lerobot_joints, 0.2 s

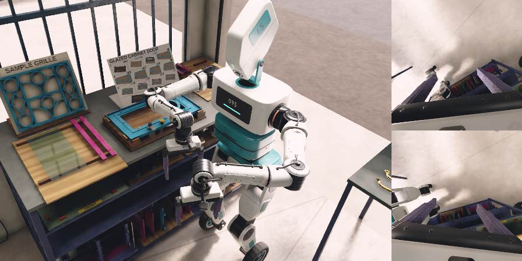R joints 85 10 -74 92 84 -100 16, 433 27 128, 4 8 -100, 91 -42 1, 127. L joints 94 40 -87 78 97 -95 -78, 535 234 130, -4 -8 -100, 89 -45 0, 127. Torso joints 369. Base. Camera 1069 783 1123, -53 -58 -61, -76 65 4
{"right_j1.pos": 84.6, "right_j2.pos": 9.9, "right_j3.pos": -74.4, "right_j4.pos": 92.2, "right_j5.pos": 83.5, "right_j6.pos": -100.2, "right_j7.pos": 15.5, "right_grip.pos": 99, "left_j1.pos": 94.2, "left_j2.pos": 39.8, "left_j3.pos": -87.0, "left_j4.pos": 78.0, "left_j5.pos": 97.0, "left_j6.pos": -95.1, "left_j7.pos": -78.1, "left_grip.pos": 99, "t1.pos": 369.2, "forward.pos": 0.0, "left.pos": 0.0, "turn_left.pos": 0.0}

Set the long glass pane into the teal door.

{"right_j1.pos": 84.6, "right_j2.pos": 9.9, "right_j3.pos": -74.4, "right_j4.pos": 92.0, "right_j5.pos": 83.5, "right_j6.pos": -100.1, "right_j7.pos": 15.4, "right_grip.pos": 99, "left_j1.pos": 94.2, "left_j2.pos": 39.6, "left_j3.pos": -87.1, "left_j4.pos": 77.7, "left_j5.pos": 97.0, "left_j6.pos": -95.1, "left_j7.pos": -78.2, "left_grip.pos": 99, "t1.pos": 369.2, "forward.pos": 46.5, "left.pos": 0.0, "turn_left.pos": -0.1}
